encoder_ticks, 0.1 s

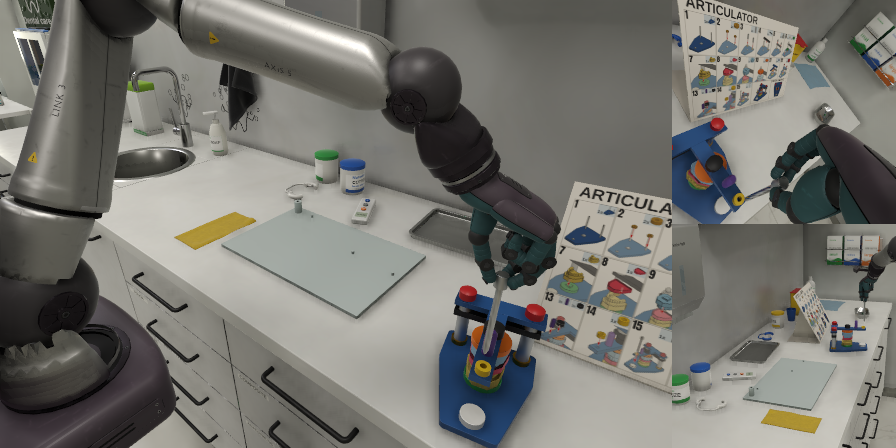R joints -7 30 -73 97 42 39 -20, 417 -388 273, 0 -1 -100, 53 -85 1, 8, tips 15 34 124, 23 56 125, 6 59 125, -10 43 56, -22 42 51. Torso joints 681. Base. Camera -4 -484 549, 68 56 -48, 63 -77 -1
1966,2387,1223,3154,2524,2492,1817,8,15,34,124,23,56,125,6,59,125,-10,43,56,-22,42,51,681,0,0,2048

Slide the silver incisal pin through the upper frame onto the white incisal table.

2000,2384,1268,3182,2562,2449,1786,0,15,41,123,23,52,124,6,54,122,-10,44,56,-21,42,51,680,0,0,2048
